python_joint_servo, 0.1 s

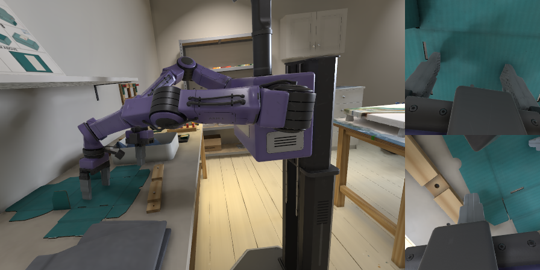R joints 124 17 50 95 -39 -64 2, 520 -39 82, 9 13 -99, 95 -30 5, 0. L joints 98 -5 51 37 -35 -82 48, 669 36 27, 14 3 -99, -19 -98 -5, 94. Torso joints 665. Base. Camera 294 727 363, -3 -97 -25, -99 5 -9
right.servo_j([2.166, 0.299, 0.871, 1.652, -0.685, -1.109, 0.040])
right.gripper.move(0.000)
left.servo_j([1.716, -0.095, 0.897, 0.645, -0.615, -1.425, 0.841])
left.gripper.move(0.094)
torso.move(0.665)
base.move(0.000, 0.000, 0.000)

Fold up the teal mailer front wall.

right.servo_j([2.075, 0.283, 0.920, 1.622, -0.688, -1.169, -0.099])
left.servo_j([1.678, -0.108, 0.887, 0.616, -0.630, -1.398, 0.824])
